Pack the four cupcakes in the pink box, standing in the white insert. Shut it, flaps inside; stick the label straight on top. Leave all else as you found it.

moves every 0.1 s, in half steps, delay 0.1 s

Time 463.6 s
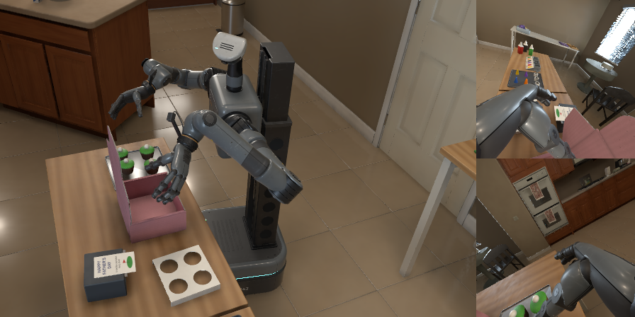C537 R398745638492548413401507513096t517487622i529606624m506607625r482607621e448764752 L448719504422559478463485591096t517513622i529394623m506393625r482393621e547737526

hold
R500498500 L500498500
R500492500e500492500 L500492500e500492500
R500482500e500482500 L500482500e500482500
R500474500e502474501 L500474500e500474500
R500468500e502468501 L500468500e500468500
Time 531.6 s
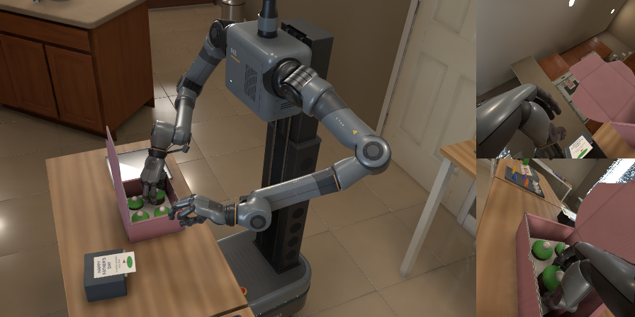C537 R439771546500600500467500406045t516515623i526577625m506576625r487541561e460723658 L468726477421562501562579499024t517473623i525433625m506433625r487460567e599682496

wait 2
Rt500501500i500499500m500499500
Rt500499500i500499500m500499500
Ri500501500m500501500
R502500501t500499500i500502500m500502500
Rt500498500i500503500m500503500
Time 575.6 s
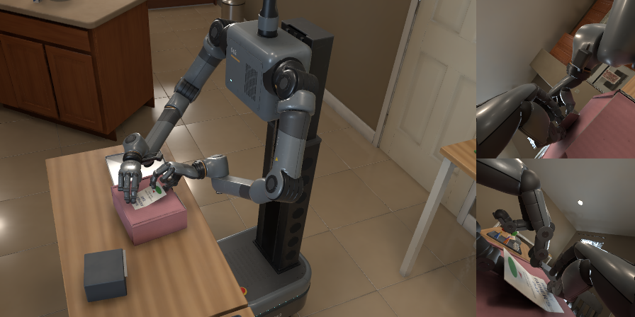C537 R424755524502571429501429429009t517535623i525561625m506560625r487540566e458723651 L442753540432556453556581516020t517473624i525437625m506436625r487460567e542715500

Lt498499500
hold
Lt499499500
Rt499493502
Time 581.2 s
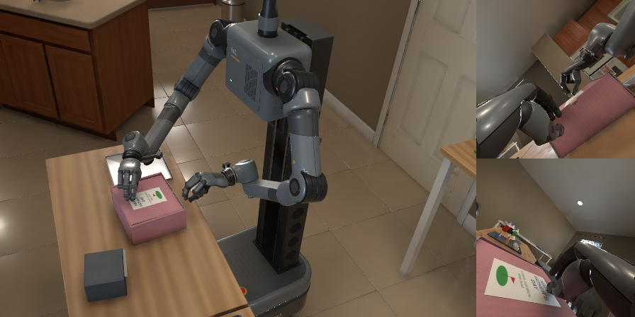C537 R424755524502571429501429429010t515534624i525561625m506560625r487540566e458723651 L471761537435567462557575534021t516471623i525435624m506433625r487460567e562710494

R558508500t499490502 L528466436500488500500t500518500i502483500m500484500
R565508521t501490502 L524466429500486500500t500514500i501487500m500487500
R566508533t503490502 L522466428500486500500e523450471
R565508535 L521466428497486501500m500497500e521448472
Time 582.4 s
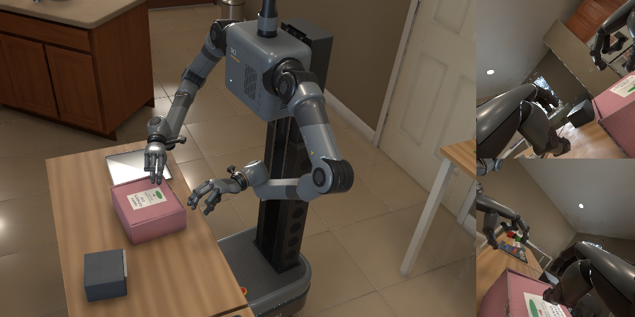C537 R442743542501571430501430429043t517516624i526576625m506576625r487540566e463716678 L480749511443567452551575542063t516493623i527414625m506414625r487460567e571693485

R471458571m500507500
R471460571
R473462567 L500500500
R487478540
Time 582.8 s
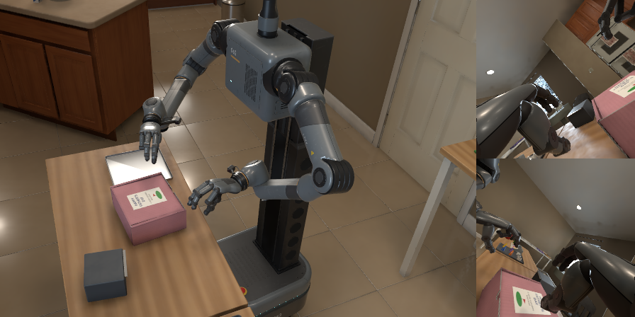C537 R436733558501571430501430429061t517508624i527586625m506586625r487540566e465707690 L480749511443567452551575542063t516493623i527414625m506414625r487460567e571693485

R496492513
hold
hold
hold
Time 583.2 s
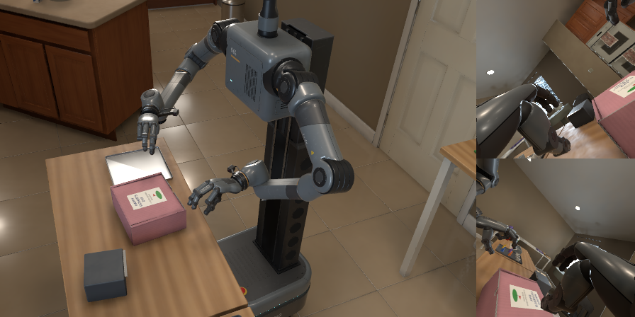C537 R434731561501571429501429429062t517508624i527586625m506586625r487540566e465706691 L480749511443567452551575542063t516493623i527414625m506414625r487460567e571693485

hold
hold
L502500501
hold
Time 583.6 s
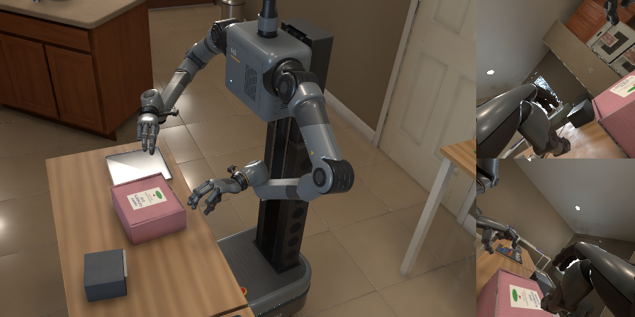C537 R434731561501571429501429429062t517508624i527586625m506586625r487540566e465706691 L480749512443567452551575542063t516493623i527414625m506414625r487460567e572693485

hold
hold
hold
hold
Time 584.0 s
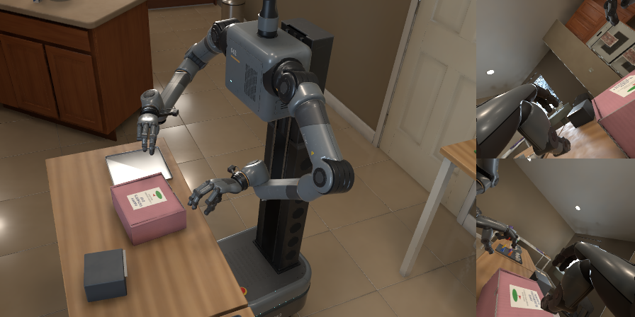C537 R434731561501571429501429429062t517508624i527586625m506586625r487540566e465706691 L480749512443567452551575542063t516493623i527414625m506414625r487460567e572693485

hold
hold
hold
hold
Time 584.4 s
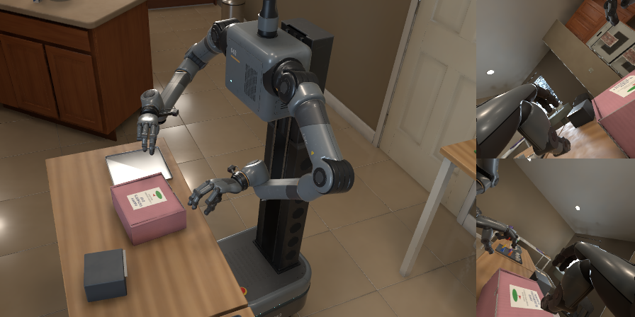C537 R434731561501571429501429429062t517508624i527586625m506586625r487540566e465706691 L480749512443567452551575542063t516493623i527414625m506414625r487460567e572693485

done
